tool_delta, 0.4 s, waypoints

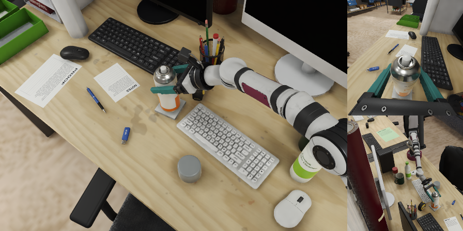R -90 632 513, -75 53 40, 47 0 88, 66. Camera 766, -7 85 53, 100 9 0

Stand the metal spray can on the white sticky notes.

R492500505500500500514
